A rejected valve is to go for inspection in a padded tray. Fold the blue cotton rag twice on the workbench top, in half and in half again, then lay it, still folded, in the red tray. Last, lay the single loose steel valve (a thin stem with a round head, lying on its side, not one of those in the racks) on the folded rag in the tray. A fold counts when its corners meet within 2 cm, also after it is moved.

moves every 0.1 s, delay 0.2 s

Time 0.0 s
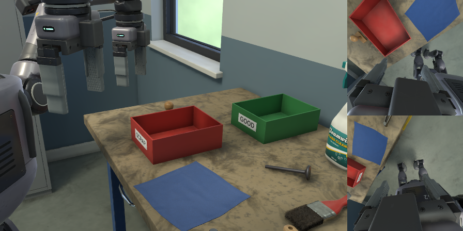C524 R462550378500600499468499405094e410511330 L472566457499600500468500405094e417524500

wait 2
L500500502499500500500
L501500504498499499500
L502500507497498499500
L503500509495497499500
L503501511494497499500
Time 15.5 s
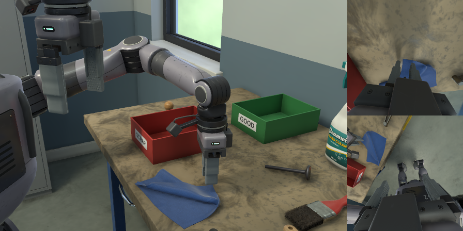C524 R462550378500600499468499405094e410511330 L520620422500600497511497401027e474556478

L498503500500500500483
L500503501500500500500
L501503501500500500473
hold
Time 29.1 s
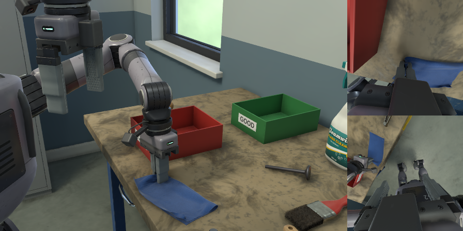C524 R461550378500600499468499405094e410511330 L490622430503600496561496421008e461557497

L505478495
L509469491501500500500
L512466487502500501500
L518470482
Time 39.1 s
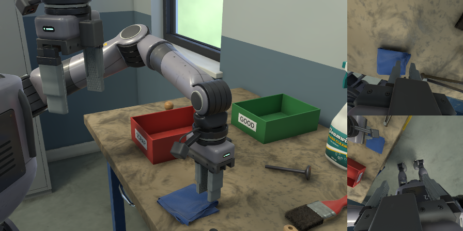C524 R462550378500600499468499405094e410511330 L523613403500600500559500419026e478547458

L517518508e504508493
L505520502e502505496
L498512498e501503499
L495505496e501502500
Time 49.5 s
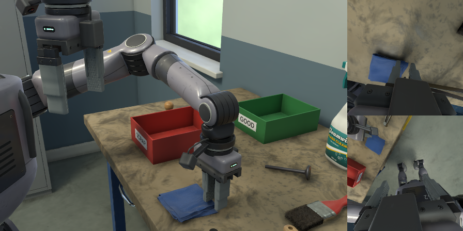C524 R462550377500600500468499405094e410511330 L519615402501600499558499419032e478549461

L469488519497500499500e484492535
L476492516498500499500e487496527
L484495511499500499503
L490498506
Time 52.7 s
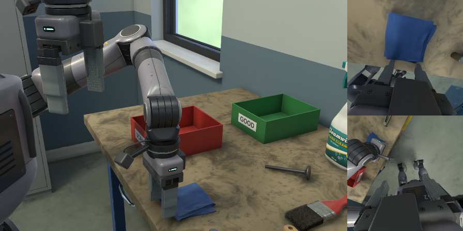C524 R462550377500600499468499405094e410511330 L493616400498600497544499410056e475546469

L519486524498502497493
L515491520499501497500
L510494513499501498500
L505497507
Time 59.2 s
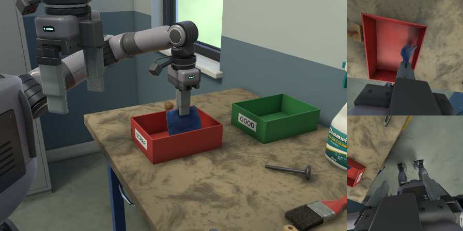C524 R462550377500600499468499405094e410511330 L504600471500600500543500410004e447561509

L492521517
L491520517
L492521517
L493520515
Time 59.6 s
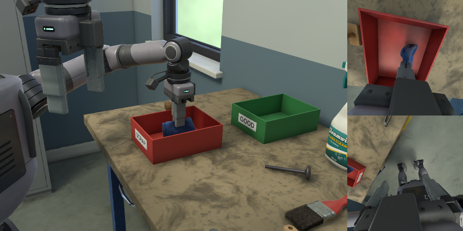C524 R462550378500600499468499405094e410511330 L501608477501600500543499410004e441570514

L494519511
L496518508
L497516506500500500526
hold
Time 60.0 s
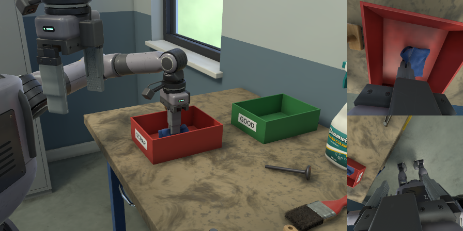C524 R462550378500600499468499405094e410511330 L498618483500600500543500410004e436575516

hold
hold
hold
hold
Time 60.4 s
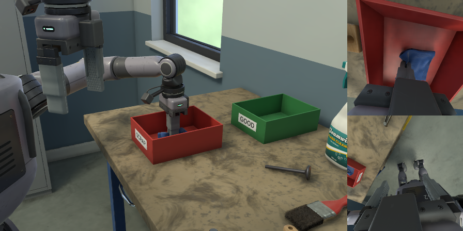C524 R462550378500600499468499405094e410511330 L498619483500600500543499410029e435576516

hold
hold
hold
L501487499
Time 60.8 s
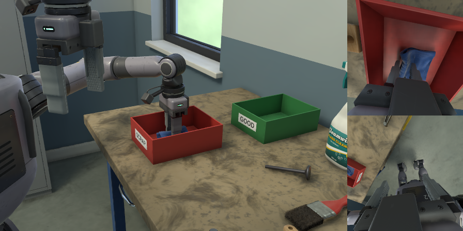C524 R462550378500600499468499405094e410511330 L498619483500600500543500410030e435576516

L502474497
L503466495500502501500
L506462493500505501503
L510462490500509500500
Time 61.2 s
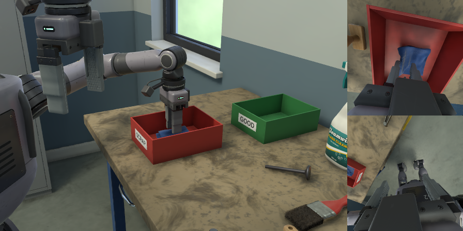C524 R462550378500600499468499405094e410511330 L499609482500600500542500409030e438573515

L513466488500513500504
L512473488501513500500
L510481491501510500500
L506490495500506500500
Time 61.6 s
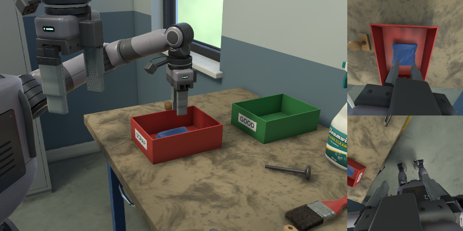C524 R462550377500600499468499405094e410511330 L504593477500600500524500403034e445564511

L503496498500503500500
hold
L501499500500501500500
hold
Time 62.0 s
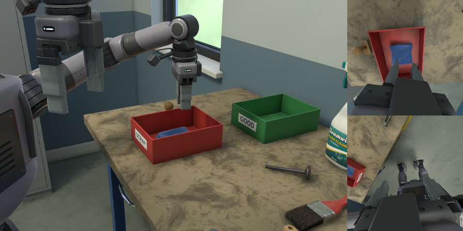C524 R462550378500600499468499405094e410511330 L506591476500600500520500402034e447562509

hold
hold
L492504496499493499513
L483508492498486499527
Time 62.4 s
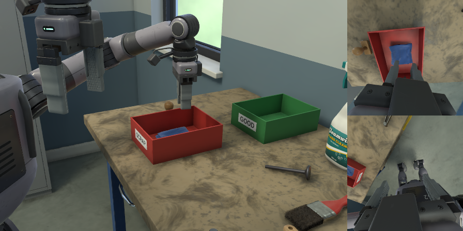C524 R462550378500600499468499405094e410511330 L506591476500600500519500402034e447562509

L480510491498484499500
L480511491498484499540
L481513491498484500514
L482518492498484500504
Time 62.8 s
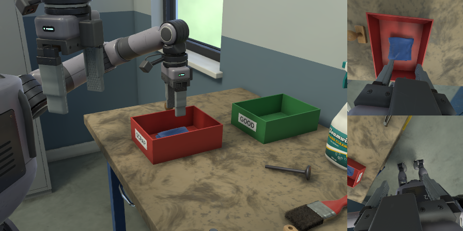C524 R462550377500600499468499405094e410511330 L498596472502600498541497409074e442567513

L487528495499489500500
L492535497499494500500
L496531499
L499522500
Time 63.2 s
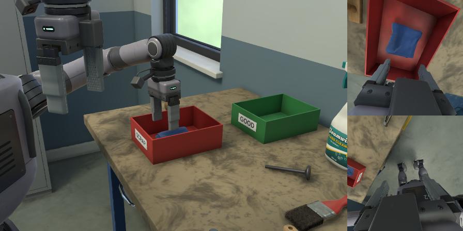C524 R462550378500600499468499405094e410511330 L492607470503600497557496418078e437573515

L500512500500500500500
L500506499
L500503500
hold
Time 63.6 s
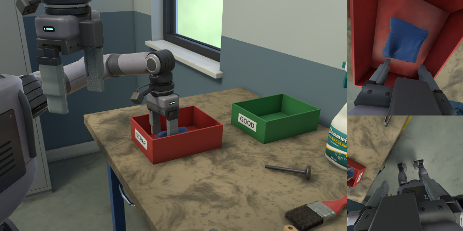C524 R462550378500600499468499405094e410511330 L491614469503600496557496418078e436575516

hold
hold
L500507500
L500514500
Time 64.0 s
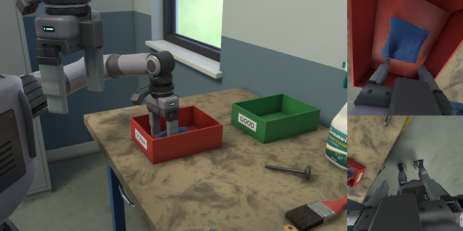C524 R462550378500600499468499405094e410511330 L491614469503600496557496418078e436575516

L500516500
L500514500
L500508500
hold
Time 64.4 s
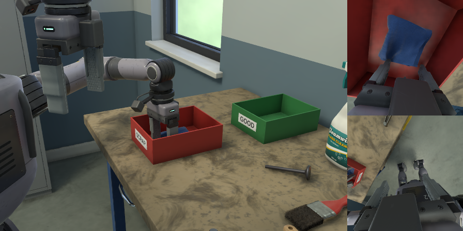C524 R462550378500600499468499405094e410511330 L491621469503600497557496418078e435576516

hold
L500501500500500500492
hold
hold
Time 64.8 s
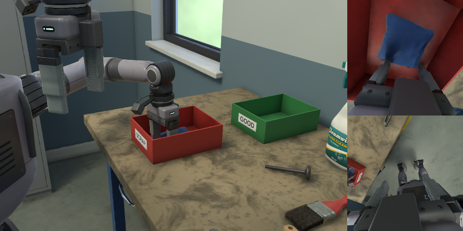C524 R462550377500600499468499405094e410511330 L491621469503600497557496418078e435576516

hold
L500501500
hold
L500501501499500500490
L499501502499500500490
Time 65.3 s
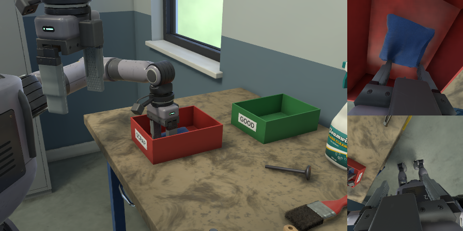C524 R462550377500600499468499405094e410511330 L491621469503600497557496418070e435576516

L498501503499500499490
L497501504
L497501504498500500504e493509501
L497501504
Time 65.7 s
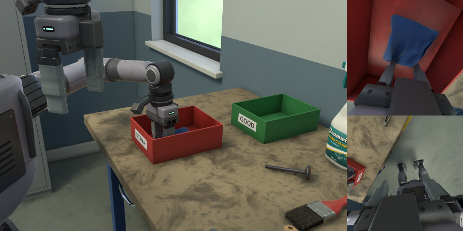C524 R462550377500600499468499405094e410511330 L491621470503600496557495418050e433577517

L498501503499500500500
hold
hold
hold
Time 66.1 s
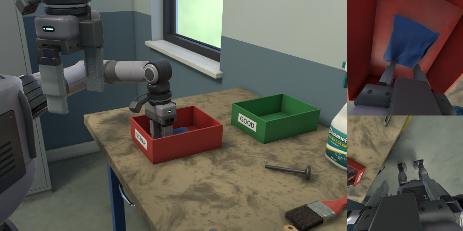C524 R462550377500600500468499405094e410512330 L490621472504600495557494418054e431579517

hold
hold
L500494501
L500488501
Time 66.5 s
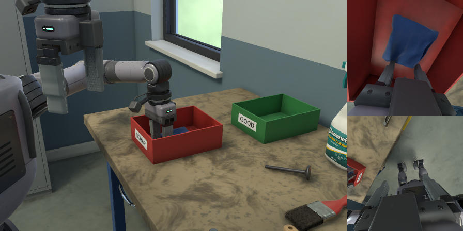C524 R462550377500600499468499405094e410512330 L490621472504600495557494418054e431579517

L500487500
L499489499
L500493500
L500496500
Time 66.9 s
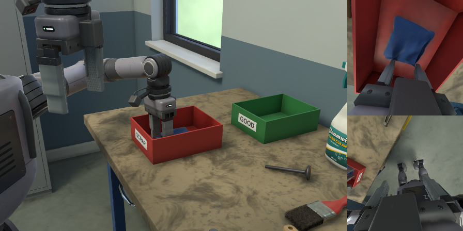C524 R462550377500600499468499405094e410512330 L490616472504600495557493418054e432578517

L500497500
hold
hold
hold
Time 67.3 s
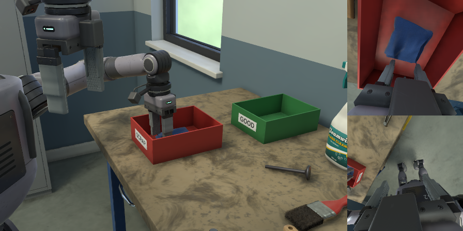C524 R462550378500600499468499405094e410512330 L490614472503600495557494418054e432578517

L502500497501500500524
L504500494
L504500494501500501500
L503500496
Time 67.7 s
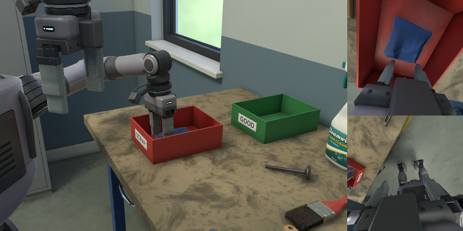C524 R462550378500600499468499405094e410512330 L491614471504600496557494418054e434577516

hold
L501500499
hold
hold
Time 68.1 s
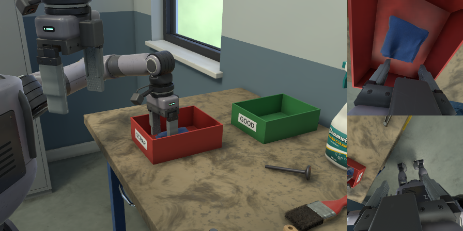C524 R462550378500600499468499405094e410512330 L491614469503600496557495418078e436575516

hold
L499488501501500500495
L499475501502500501486
L500466501502500501500
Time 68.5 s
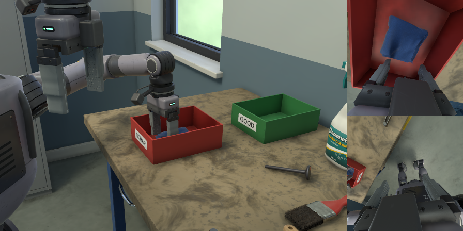C524 R462550378500600499468499405094e410512330 L491612470502600497557496418078e436575516

L503462501502501501478
L514467496502506498500
L527477490501511495494e517475489
L534487486501514494500e517476488
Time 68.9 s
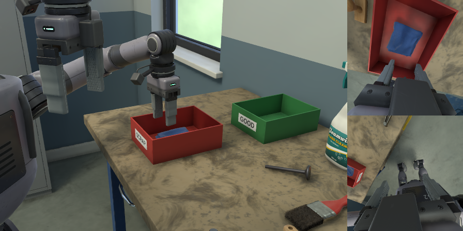C524 R462550378500600499468499405094e410512330 L494597469503600500554498416056e442568513

L537493485500514493495
L537497485500515492500
L537498485500515492495
L537499485500515492500
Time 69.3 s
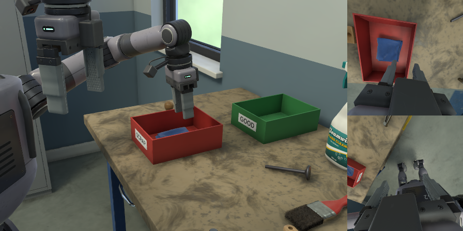C524 R462550378500600499468499405094e410512330 L510593463513599498534494406046e449559507

L538500484500515492497
L538502484500515492500
L537504485500515492500e516493484
L537507486501515492500e515494484
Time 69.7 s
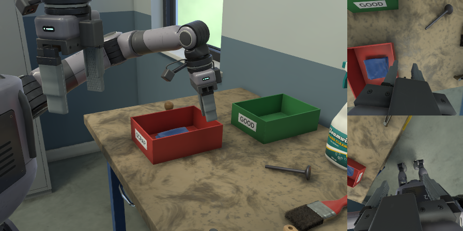C524 R462550378500600499468499405094e410512330 L526593456523597494510492401038e457556500

L537510486501515492497e516498483
L537512485500515492500
L537515485500515492500
L537518486501515493500
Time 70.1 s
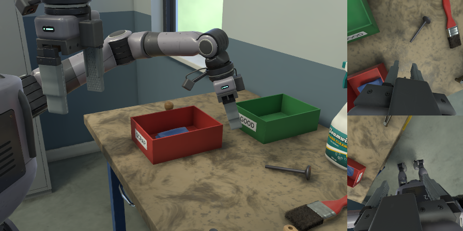C524 R462550377500600499468499405094e410511330 L543596449532594488486492401035e464554492

L537520486501515493500
L537520485501515492500
L535520487501514492500
L527517490501511494500
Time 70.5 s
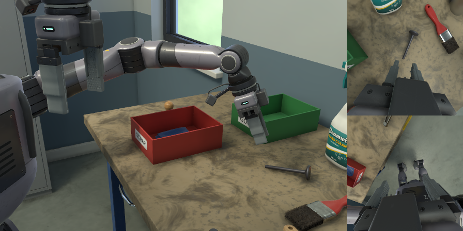C524 R462550378500600499468499405094e410511330 L561605442539590480461497408035e473559482

L518512493501507496500e509506484
L510506496500504498500
L505502499500502499500
hold
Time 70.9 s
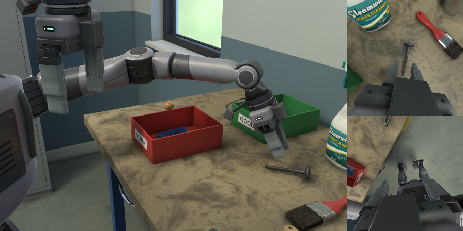C524 R462550378500600499468499405094e410511330 L568610439541588477452500412035e477562475

L501501500
hold
hold
L500501500
hold
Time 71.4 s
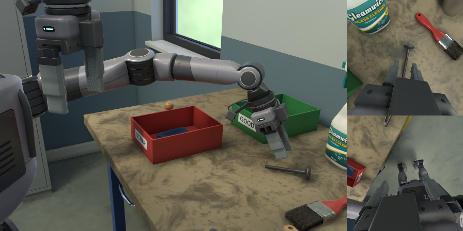C524 R462550378500600499468499405094e410511330 L569610439542588477451500413035e478563474

hold
hold
L503506496
L507513492
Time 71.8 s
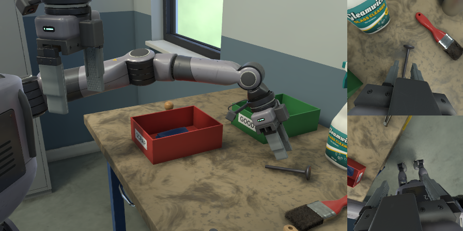C524 R462550378500600499468499405094e410511330 L569610439542588477452500413035e478563474

L509517491
L509518493
L508516494
L506513496500501499500
